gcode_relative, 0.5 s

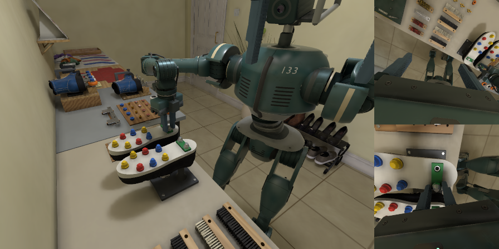R 351 -230 172, 0 1 -100, -100 0 0, 26. L 470 151 481, 0 0 -100, 0 -100 0, 110. Base. Camera 728 203 527, -63 -58 -52, -68 74 1

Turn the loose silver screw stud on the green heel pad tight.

T1 G91 G1 X0.0 Y0.0 Z0.0 A-0.2 B-0.5 C45.1 S25.7
